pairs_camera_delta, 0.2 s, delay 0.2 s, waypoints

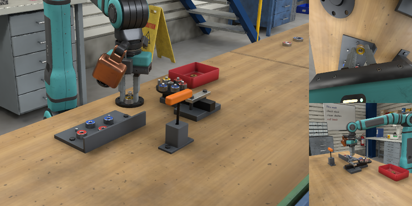R -67 -16 1131, -1 93 38, 98 8 -16, 24. Camera 483, 1 -93 -38

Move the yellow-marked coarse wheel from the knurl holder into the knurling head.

position x=+27 y=-52 z=+28 rotation rx=+0.4 ry=-0.1 rz=+0.1 grip=-24
